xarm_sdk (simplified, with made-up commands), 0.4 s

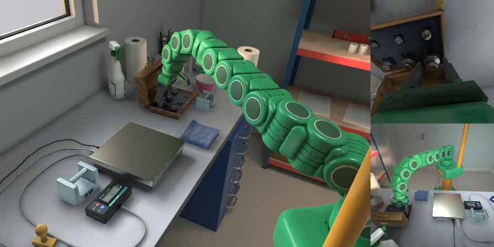R 776 502 69, 13 23 -96, -87 49 0, 50. Camera -461 562 783, 82 -11 -57, -10 -99 6
arm.set_servo_cartesian([776.5, 502.2, 68.7, -180.0, 15.6, -119.5])
arm.set_gripper_position(452)

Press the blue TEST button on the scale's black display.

arm.set_servo_cartesian([768.1, 497.3, 93.1, -180.0, 15.6, -119.5])
